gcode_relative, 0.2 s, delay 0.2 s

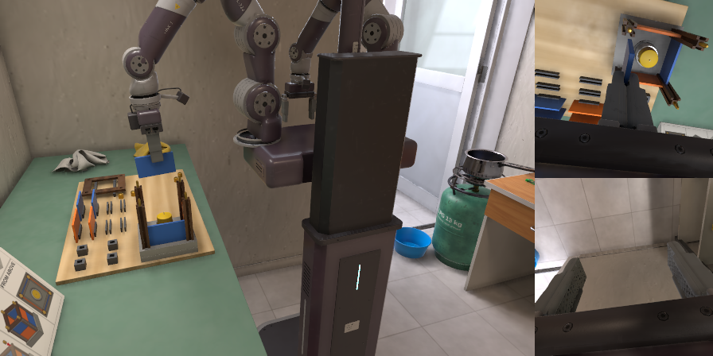R 344 -62 213, 0 0 -100, 0 100 0, 94. L 46 458 233, 0 -7 -100, -100 0 0, 4. Base. Camera -858 496 563, 86 -31 -41, -34 -94 1

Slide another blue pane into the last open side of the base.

T2 G91 G1 X0.2 Y-0.8 Z-6.8 A0.0 B0.0 C0.0 S0.0
